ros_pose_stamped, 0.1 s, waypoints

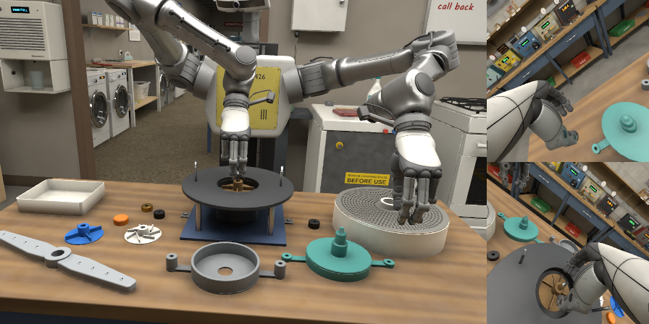R 552 7 957, 0 0 -100, 100 0 0, 48, tips 13 19 134, 25 82 135, 6 83 135, -11 43 71. L 751 326 961, 0 0 -100, -100 0 0, 38, tips 14 -23 134, 26 -78 136, 7 -78 135, -11 -43 71. Base. Camera 1382 57 1245, -95 -5 -31, -6 100 4
right_pose: {position: {x: 0.5515, y: 0.0066, z: 0.9567}, orientation: {x: -0.708, y: -0.706, z: 0.002, w: 0.001}}
right_gripper: {position: 0.0476}
right_thumb: {thumb_x: 0.0134, thumb_y: 0.0187, thumb_z: 0.1339}
right_index: {index_x: 0.0254, index_y: 0.0825, index_z: 0.1352}
right_middle: {middle_x: 0.0064, middle_y: 0.0826, middle_z: 0.1353}
right_ring: {ring_x: -0.0110, ring_y: 0.0431, ring_z: 0.0710}
left_pose: {position: {x: 0.7509, y: 0.3260, z: 0.9614}, orientation: {x: 0.706, y: -0.708, z: -0.001, w: 0.001}}
left_gripper: {position: 0.0383}
left_thumb: {thumb_x: 0.0141, thumb_y: -0.0235, thumb_z: 0.1339}
left_index: {index_x: 0.0257, index_y: -0.0780, index_z: 0.1357}
left_middle: {middle_x: 0.0068, middle_y: -0.0781, middle_z: 0.1352}
left_ring: {ring_x: -0.0105, ring_y: -0.0433, ring_z: 0.0709}
base: {forward: 0.0000, left: 0.0000, turn_left: 0.000}

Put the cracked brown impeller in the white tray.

right_pose: {position: {x: 0.5506, y: 0.0065, z: 0.9438}, orientation: {x: -0.709, y: -0.705, z: 0.003, w: 0.000}}
right_gripper: {position: 0.0380}
right_thumb: {thumb_x: 0.0144, thumb_y: 0.0237, thumb_z: 0.1339}
right_index: {index_x: 0.0254, index_y: 0.0775, index_z: 0.1352}
right_middle: {middle_x: 0.0064, middle_y: 0.0776, middle_z: 0.1353}
right_ring: {ring_x: -0.0110, ring_y: 0.0432, ring_z: 0.0709}
left_pose: {position: {x: 0.7508, y: 0.3259, z: 0.9615}, orientation: {x: 0.701, y: -0.713, z: -0.001, w: 0.003}}
left_thumb: {thumb_x: 0.0138, thumb_y: -0.0236, thumb_z: 0.1339}
left_index: {index_x: 0.0264, index_y: -0.0782, index_z: 0.1356}
left_middle: {middle_x: 0.0066, middle_y: -0.0783, middle_z: 0.1352}
left_ring: {ring_x: -0.0105, ring_y: -0.0434, ring_z: 0.0708}
base: {forward: 0.0000, left: -0.0001, turn_left: -0.001}
